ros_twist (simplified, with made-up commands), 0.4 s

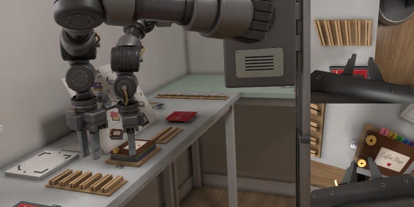R 442 52 50, 0 0 -100, 35 -94 0, 32. L 483 280 122, 0 0 -100, -90 44 0, 32. Base. Camera 42 1255 499, 24 -94 -24, -97 -23 -8

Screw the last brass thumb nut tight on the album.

right_twist: {linear: {x: 0.000, y: 0.000, z: -0.001}, angular: {x: 0.00, y: 0.00, z: 2.09}}
right_gripper: {position: 0.032}
left_twist: {linear: {x: 0.000, y: 0.000, z: 0.000}, angular: {x: 0.00, y: 0.00, z: 0.00}}
left_gripper: {position: 0.032}
cmd_vel: {linear: {x: 0.000, y: 0.000}, angular: {z: 0.000}}
